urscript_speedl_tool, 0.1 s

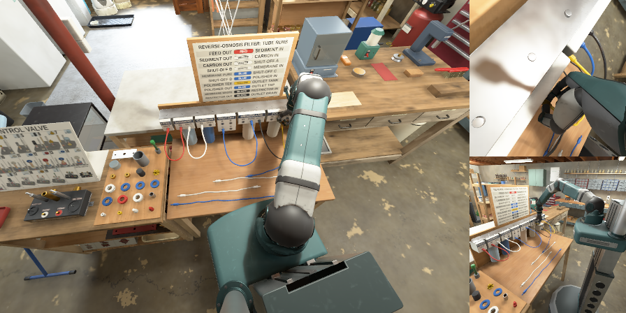R 255 782 700, -61 79 -5, 79 61 0, 0, tips 18 35 106, 18 57 108, 6 44 63. Base. Head -18 58. Camera 980, 0 85 53, 100 0 0

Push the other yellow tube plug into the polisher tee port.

speedl(in_tool([0.008, 0.002, 0.004, -0.09, 0.31, -0.02]), a=5)
rq_move(255)
set_thumb([0.000, 0.000, 0.000])
set_index([0.000, 0.000, 0.000])
set_middle([0.000, 0.000, 0.000])
set_base([0.000, 0.000, 0.00])
set_head([0.00, 0.00])
